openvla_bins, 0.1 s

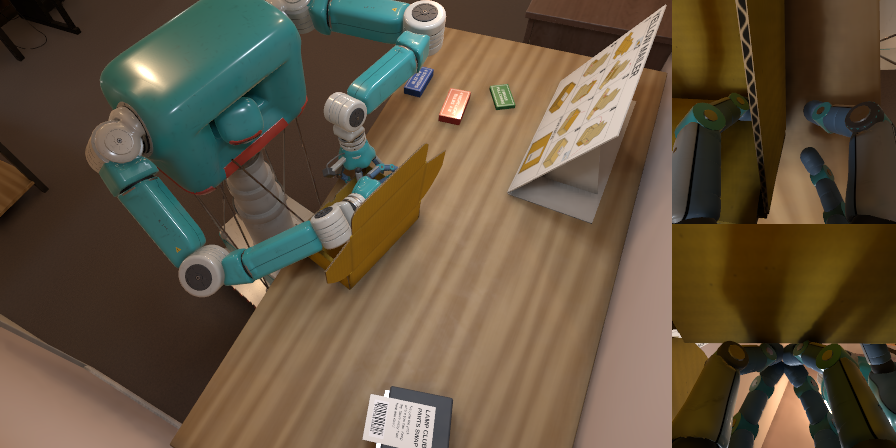R 138 -111 1048, 69 -55 48, -51 -83 -22, 4, tips 0 -9 122, 7 0 121, 0 9 122, -8 0 122. L 67 -105 1143, 22 61 76, -97 14 18, 46, tips 0 29 123, 30 0 124, 0 -31 124, -29 0 123. Base. Camera 939, -12 -54 -83

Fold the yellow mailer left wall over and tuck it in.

128 129 128 128 128 128 0 128 128 128 128 128 128 128 128 128 128 128 128 128 128 128 128 128 128 90 128 128 128 128 128 128 128 128 128 128 128 128 128 128 128
